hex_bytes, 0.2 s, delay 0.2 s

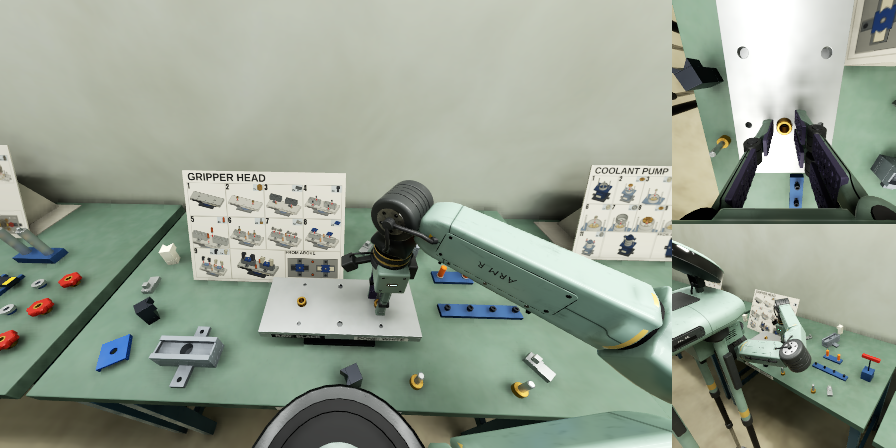R 94 442 257, 0 100 0, 3 0 100, 27. Base. Head 1 41. Camera 537, 0 65 76, 100 0 0

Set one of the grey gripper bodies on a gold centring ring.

80080C7B6800800800C08800800800800800
